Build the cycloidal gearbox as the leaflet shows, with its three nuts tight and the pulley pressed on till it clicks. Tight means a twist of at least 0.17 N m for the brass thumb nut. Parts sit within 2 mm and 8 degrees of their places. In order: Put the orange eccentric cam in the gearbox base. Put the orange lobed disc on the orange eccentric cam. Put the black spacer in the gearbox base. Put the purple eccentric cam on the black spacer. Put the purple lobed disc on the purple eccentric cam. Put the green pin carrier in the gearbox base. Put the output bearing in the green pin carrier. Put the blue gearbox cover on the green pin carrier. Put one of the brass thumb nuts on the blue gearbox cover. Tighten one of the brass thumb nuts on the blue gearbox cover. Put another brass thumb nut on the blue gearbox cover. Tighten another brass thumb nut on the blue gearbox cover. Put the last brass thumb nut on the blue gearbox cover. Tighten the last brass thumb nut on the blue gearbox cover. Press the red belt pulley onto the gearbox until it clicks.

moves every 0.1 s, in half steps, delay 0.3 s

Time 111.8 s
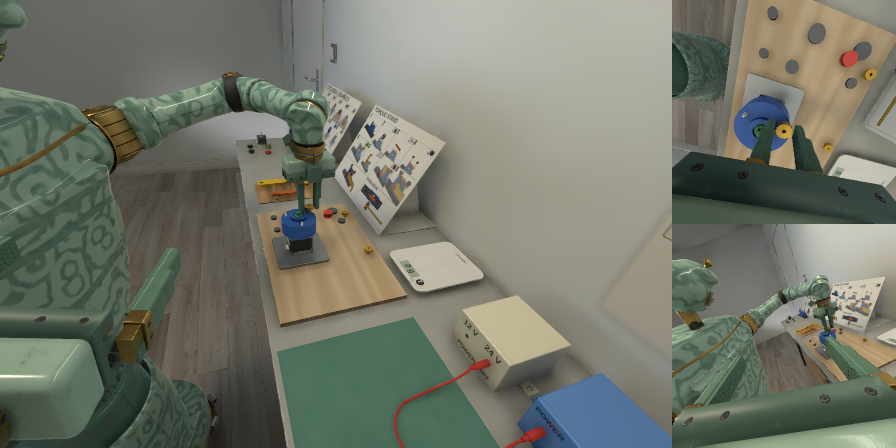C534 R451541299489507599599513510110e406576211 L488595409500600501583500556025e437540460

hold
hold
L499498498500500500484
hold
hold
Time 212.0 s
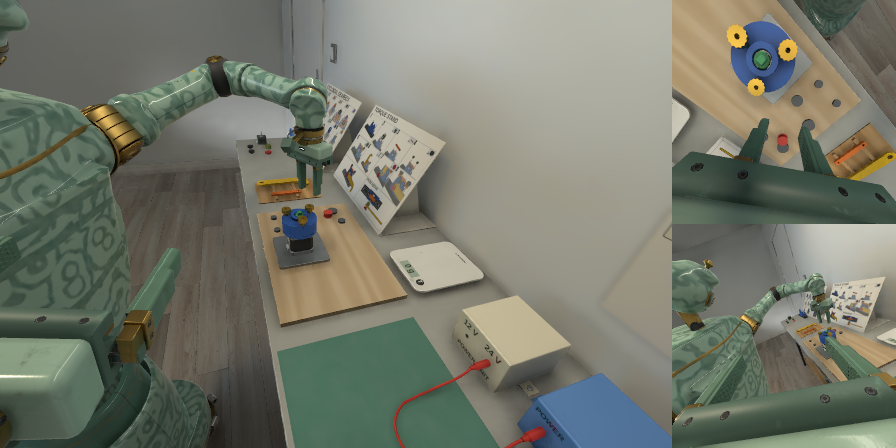C534 R451541299489507599599513510110e405576211 L489594430500600500420500560042e427534465

L526548542502468499500
L515534524501480497500
L506516510501490497500
hold
hold
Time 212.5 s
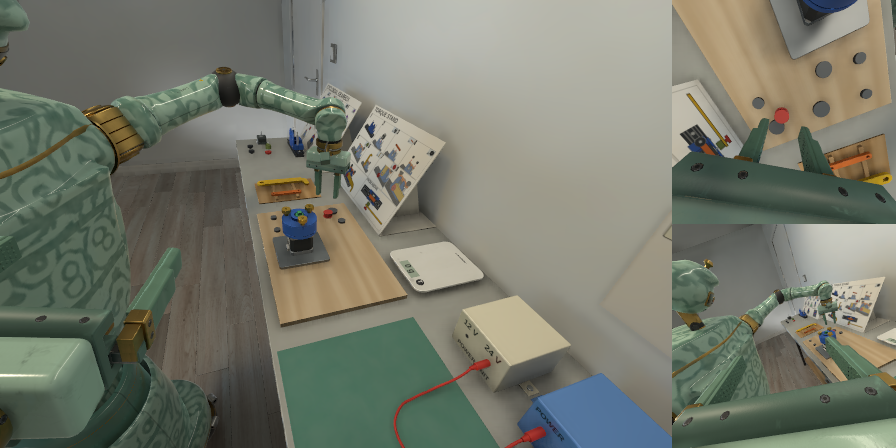C534 R451541299489507599599513510110e405576211 L499607446499600501404499528042e430539464

hold
hold
L497518499
L497538499
L499548498
L499546498
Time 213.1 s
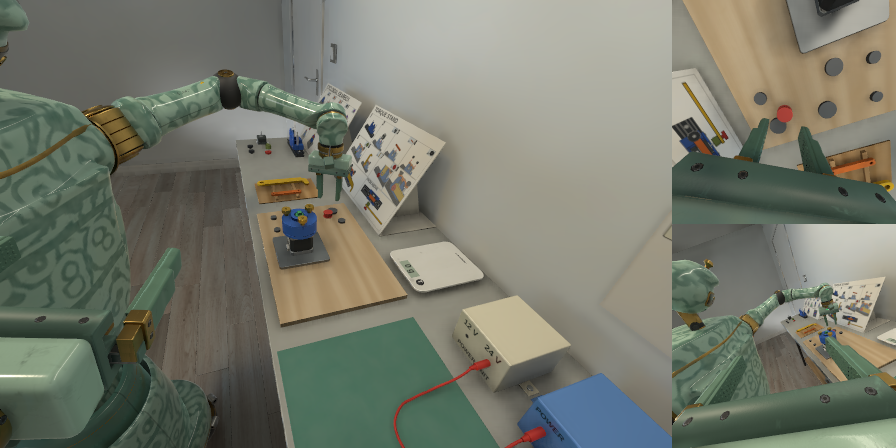C534 R451541299489507599599513510110e405576211 L499608447500600501403500526042e430540464

L500536500
L498524501
L498512501
hold
hold
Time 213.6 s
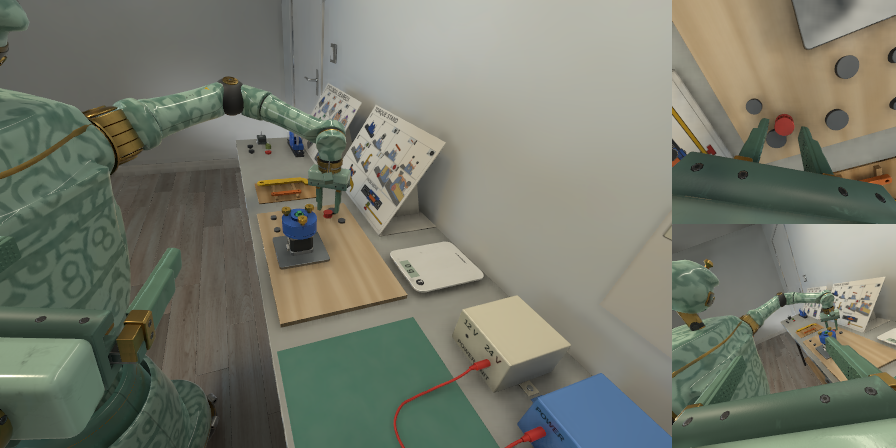C534 R451541299489507599599513510110e405576211 L499619447500600501403500526042e432544464

hold
L500498500500500500474
hold
hold
hold
R506504513 L499484498498500501500
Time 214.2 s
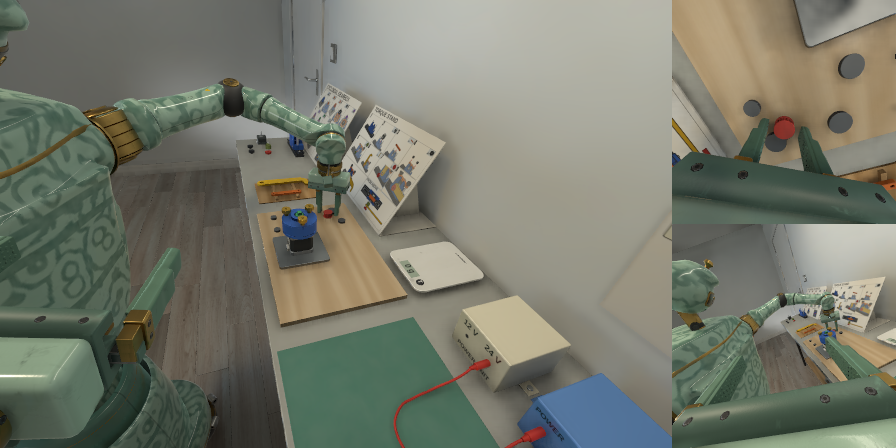C534 R451541299489507599599513510110e405576211 L499620447500600501403500526027e432544464

R519514535502498499500 L498458497496498500500
R533522557505496497500 L494430487488488503500
R544530574505494497500 L491410470477476505500
R548532581505494497500 L488402454473468505500
R550534584505494497500 L485402441474464504500
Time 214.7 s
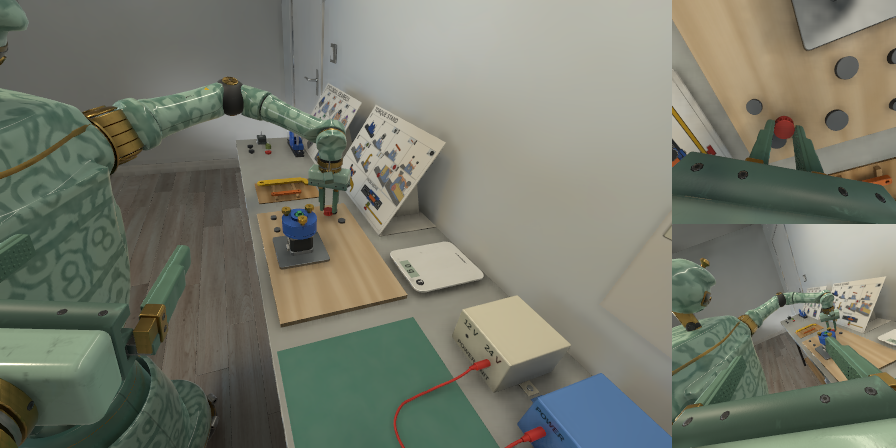C534 R454543304488506599599512511110e412579215 L499614446500600498403500524027e430542465

R550534584504494495500 L482404433475462501500
R552534583504494495500 L483406431474460500500
R552534583505496497500 L482410429476458499500
R550534584505496497500 L482412426476458496500
R550536584505496497500 L483412423475458494500
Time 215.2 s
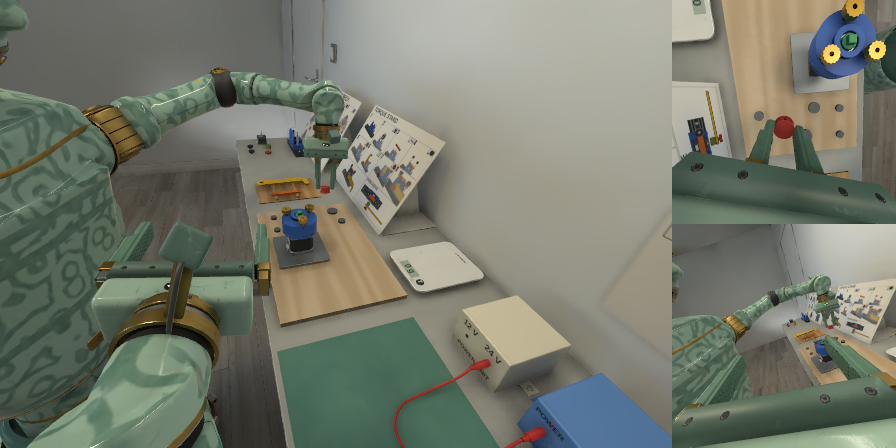C534 R467552326481502598598508519110e430586233 L496589432503597476400501493027e425538467

R550536584505494497500 L484412425476456491500e481488507
R550534584504494495500 L484414425474454488500e481490507
R552534583504496495500 L486414424472450485500e479492508
R552534583505496497500 L489428434472454482500
R552534583505496497500 L495448454473464479500
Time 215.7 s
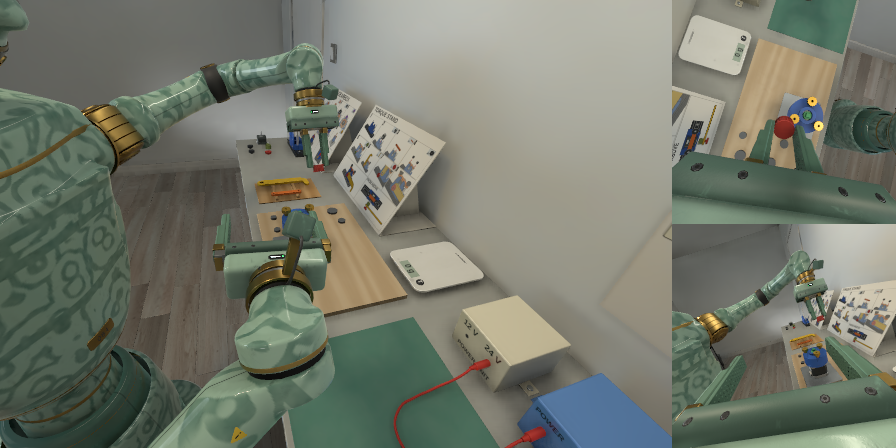C534 R481561348474498597597504526110e442587255 L492566412521589460411501454027e420535470

R547530576503496498500 L498470473479478482500
R536524562502498496500 L499488491490490492500
R524516539
R512506516
hold
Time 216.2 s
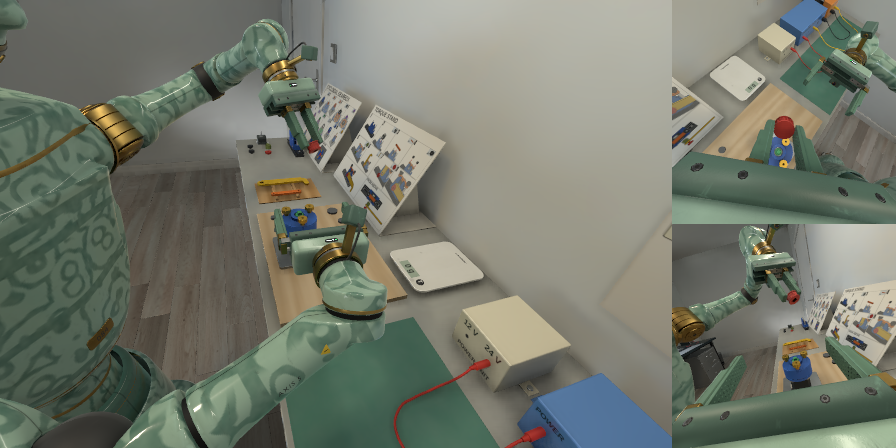C534 R493569370469495595595501531110e449580281 L491552400548575454430500428027e416536472

R499500498500500500500
R499500498
hold
L497498499
hold
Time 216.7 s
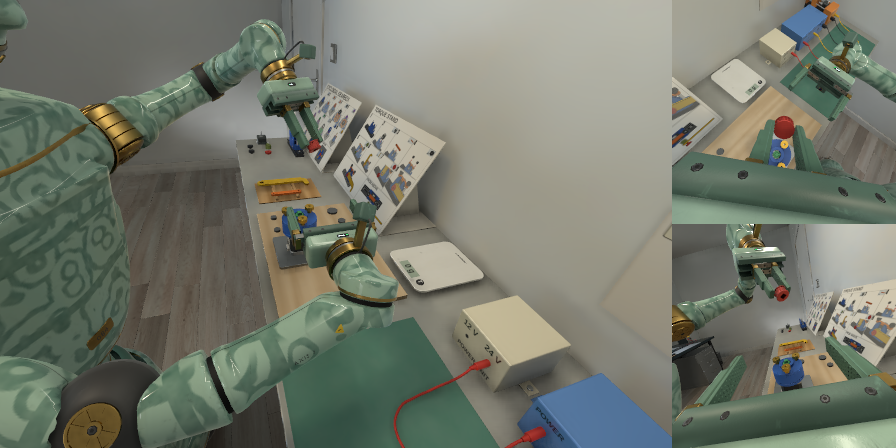C534 R495571373469495595595500531110e450579285 L491552400548575454431500428027e416536472

hold
hold
L499500498
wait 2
L497498499
L497500499501498502500
L495514503511492510500
L493532507520486521500
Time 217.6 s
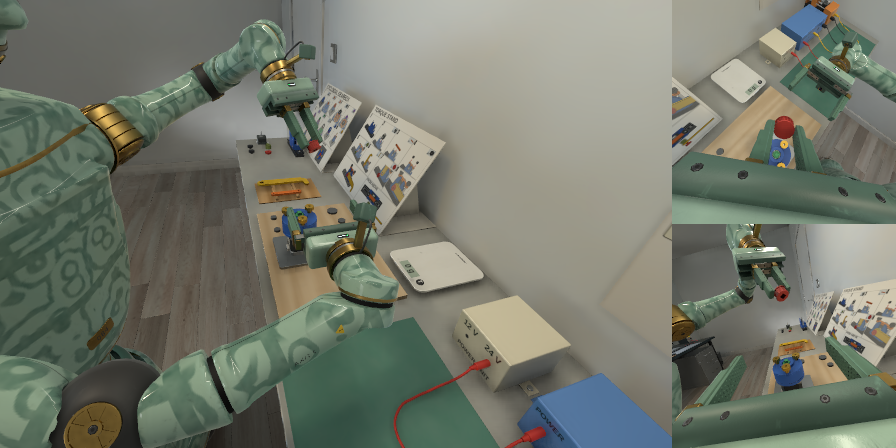C534 R496571373469495595595500531110e450579285 L491552400548575454431500428027e416536472

L488560507525478529500
L484584508527470535500
L481596507525468536500e536480475
L479596508521468534500
L478596507520466537500
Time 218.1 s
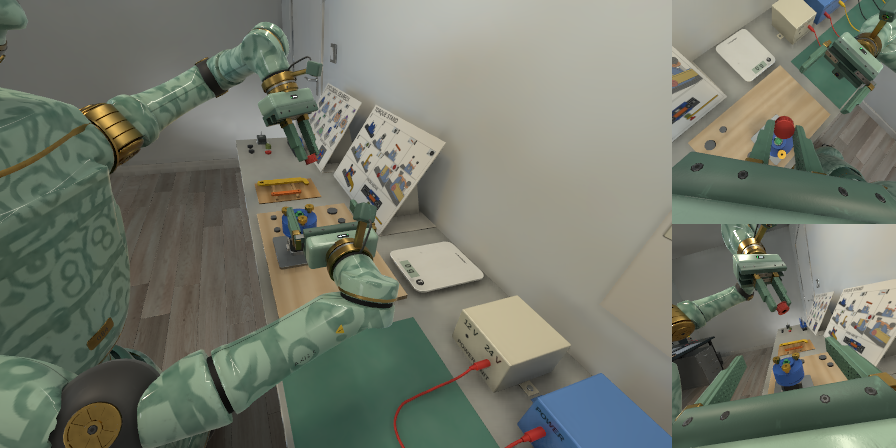C534 R495571373469495595595500531110e450579285 L488565401536590474443500418027e422533468

R498498501 L477588505520468539500
L482562504516476537500
L488530503511486529500
L491510501505492516500
hold
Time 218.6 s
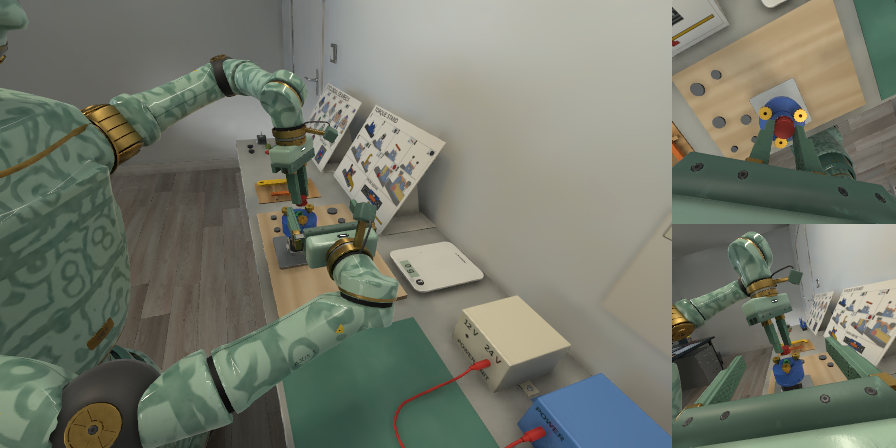C534 R496571373469495595595500531110e450579285 L483588403507600498468500405027e433531460

L500498500500500500500
L500498500
hold
hold
L498502501
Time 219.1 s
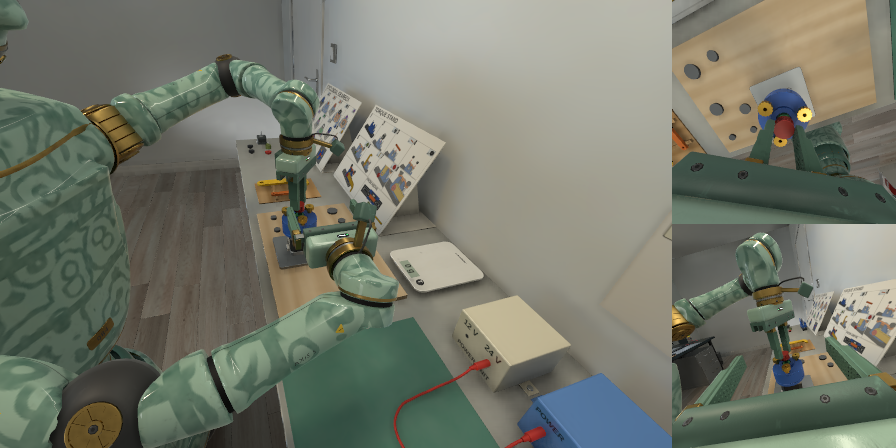C534 R496571373469495595595500531110e450579285 L482590403500600501471500404027e436530458

L498506501
L500512500
L500514500
L498508501
hold
hold
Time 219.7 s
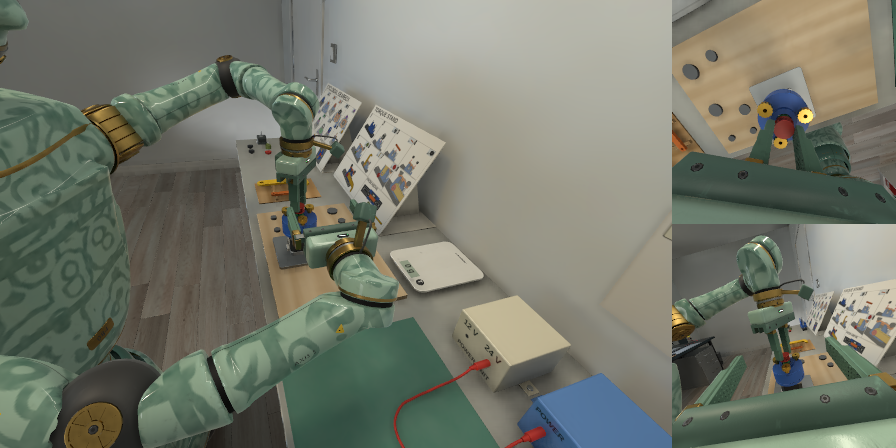C534 R495571373469495595595500531110e450579285 L482591403500600501471501404027e436531458

L499506498501492502500
L500506500501488502500
L498506501498506501500
L497506502498520501500
L496504500500504500500
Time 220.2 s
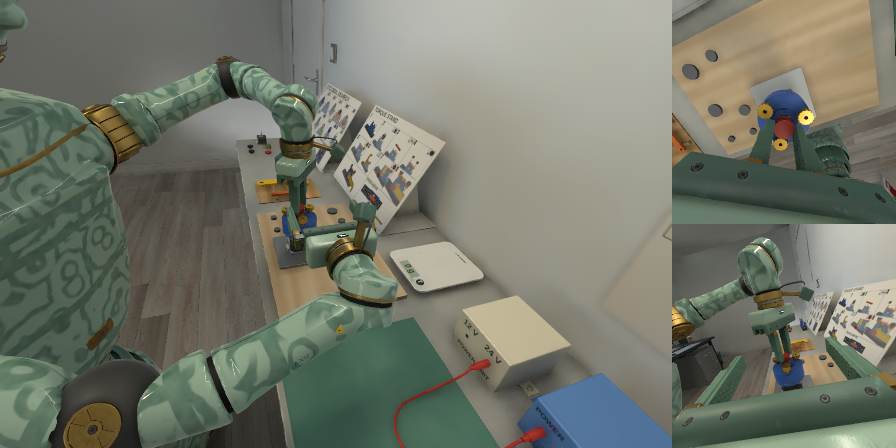C534 R495571373469495595595500531110e450579285 L482591403500600501475501403027e436531457

L496500498500484500500
L499500498500496500500
L499500498500516500500
L500500500500508500500
L500500500500490500500
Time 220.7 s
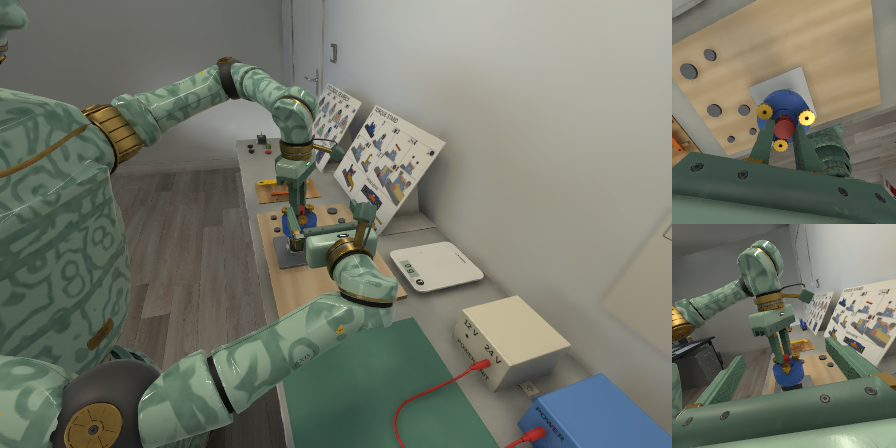C534 R495571373469495595595500531110e450579285 L482592403500600501474501403027e436532458

hold
L498500501500500500500
L498500501500504500500
hold
hold
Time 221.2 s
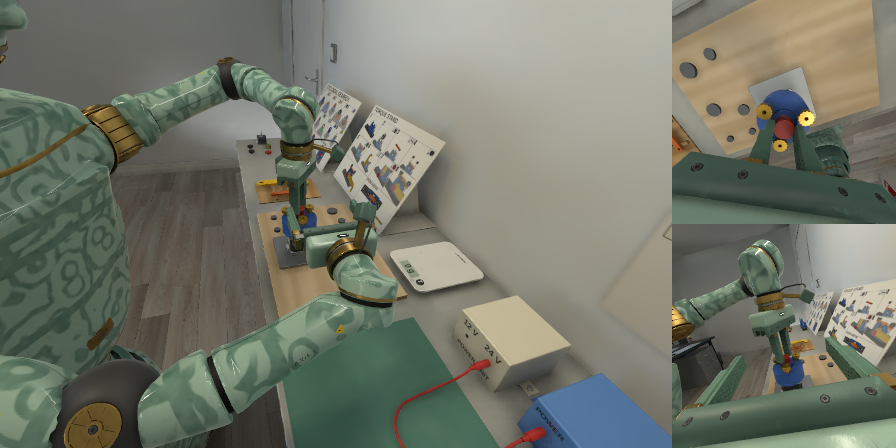C534 R495571373469495595595500531110e450579285 L482592403499600501473501404027e436532458

L500502500
L500506500
L500510500
L498516501
L498518501
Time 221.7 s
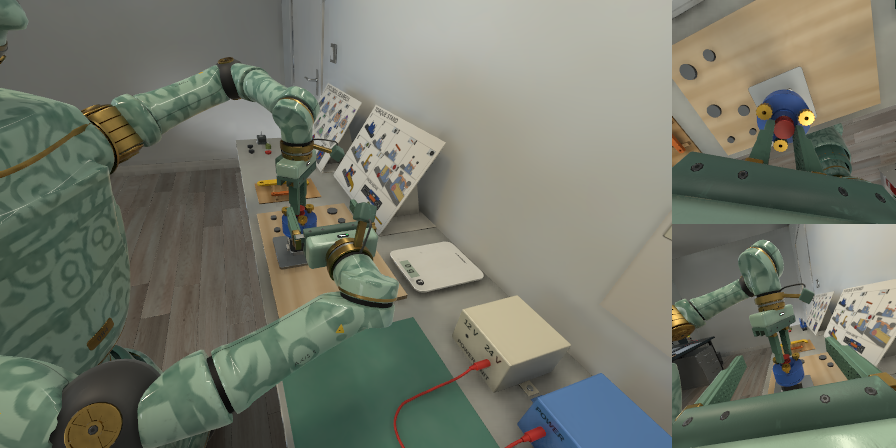C534 R495571373469495595595500531110e450579285 L482592403499600501471500404027e436532458

L498520501
L498520501
hold
hold
L498510501
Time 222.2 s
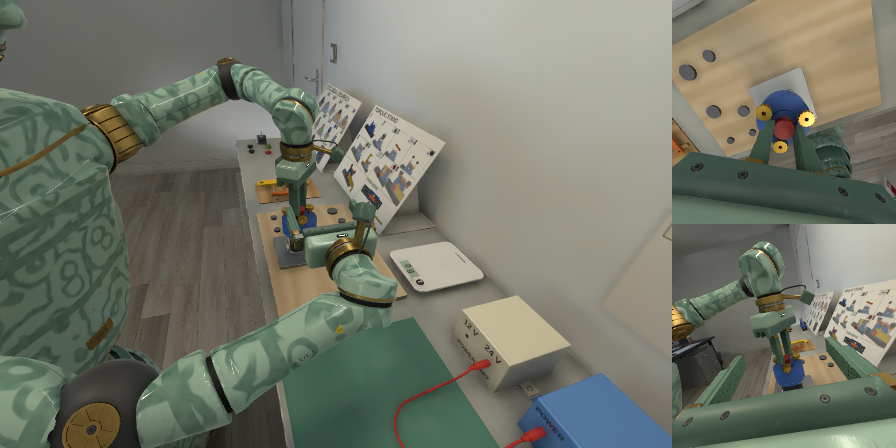C534 R495571373469495595595500531110e450579285 L482593403500600501471501404027e436532458

L498504501
L498498501
L500492500
hold
L499494498
hold
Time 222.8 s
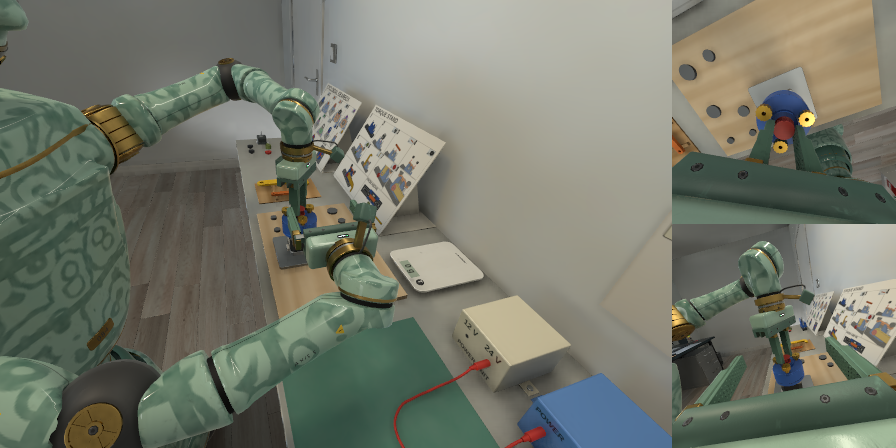C534 R496571373469495595595500531110e450579285 L482593403499600501471501404027e436532458

hold
L499494498500500500510
L499494498500500500508
hold
hold
R503496489 L500486504499498494500
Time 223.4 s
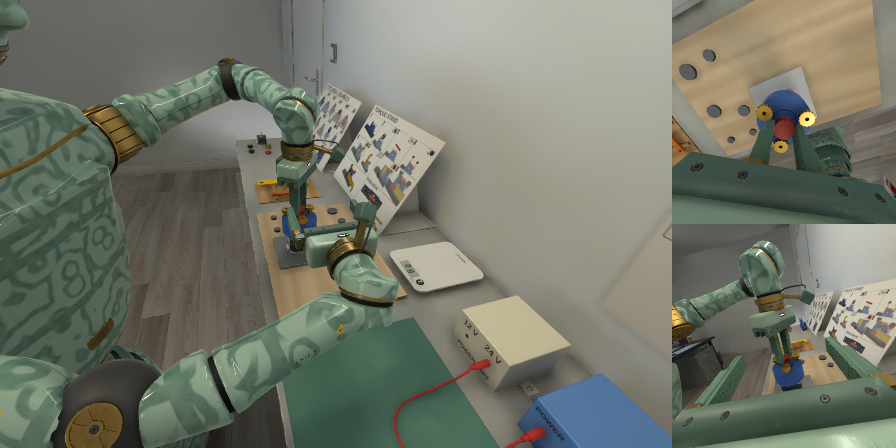C534 R496571373469495595595500531110e450579285 L482592403499600501471501404037e436532458

R510490468 L502462511495496484500e470490521
R514486451 L500438523493494474500
R516484443 L499422540492492468500
R516486446 L498416553491488466500
R516488450 L497416560492488465500
